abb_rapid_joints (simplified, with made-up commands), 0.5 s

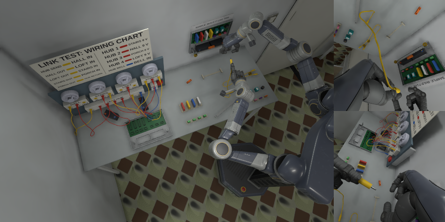R joints 25 106 -71 38 98 -90 -24, 644 -188 439, -14 -9 -99, 73 67 -16, 13, tips 17 27 107, 17 67 108, 7 43 74, -10 40 66, -22 39 59. L joints 19 97 -83 92 66 -40 -128, 578 -123 440, 74 -66 14, 8 28 96, 0, tips 14 -35 125, 17 -51 126, 7 -44 68, -10 -41 60, -21 -40 54. Torso joints 691. Base. Camera 411 607 1474, 25 -25 -93, -76 -65 -3
T_ROB_R: MoveAbsJ [24.6,106.0,-70.8,38.1,98.4,-89.7,-23.7], v10, fine, tool0;
T_ROB_R: g_MoveTo 13.2;
T_ROB_R: Set_thumb [17.0,27.0,106.8];
T_ROB_R: Set_index [17.3,67.2,107.6];
T_ROB_R: Set_middle [6.5,43.2,73.9];
T_ROB_R: Set_ring [-9.8,40.1,65.9];
T_ROB_R: Set_little [-21.5,39.1,59.3];
T_ROB_L: MoveAbsJ [19.2,96.6,-82.9,92.4,65.9,-40.5,-127.8], v10, fine, tool0;
T_ROB_L: g_MoveTo 0.0;
T_ROB_L: Set_thumb [14.3,-34.7,125.2];
T_ROB_L: Set_index [16.6,-51.4,125.5];
T_ROB_L: Set_middle [6.6,-43.7,67.7];
T_ROB_L: Set_ring [-9.7,-41.1,60.2];
T_ROB_L: Set_little [-21.3,-40.0,54.3];
Set_torso [691.3];
Set_base [0.0,0.0,0.0];

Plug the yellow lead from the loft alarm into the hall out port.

T_ROB_R: MoveAbsJ [46.3,95.3,-76.4,70.1,89.7,-74.2,1.6], v300, fine, tool0;
T_ROB_R: g_MoveTo 13.3;
T_ROB_R: Set_thumb [16.9,26.9,106.8];
T_ROB_R: Set_index [17.9,67.5,107.5];
T_ROB_R: Set_middle [6.5,43.3,73.5];
T_ROB_R: Set_ring [-9.9,40.1,65.5];
T_ROB_R: Set_little [-21.3,38.8,59.4];
T_ROB_L: MoveAbsJ [18.1,96.4,-83.5,87.6,69.6,-38.7,-133.0], v50, fine, tool0;
T_ROB_L: Set_thumb [15.1,-44.5,122.9];
T_ROB_L: Set_index [17.2,-44.5,123.1];
T_ROB_L: Set_middle [6.6,-43.7,67.6];
T_ROB_L: Set_ring [-9.9,-41.0,60.7];
T_ROB_L: Set_little [-20.4,-40.2,54.8];
Set_torso [690.5];
Set_base [-0.1,-0.2,0.0];
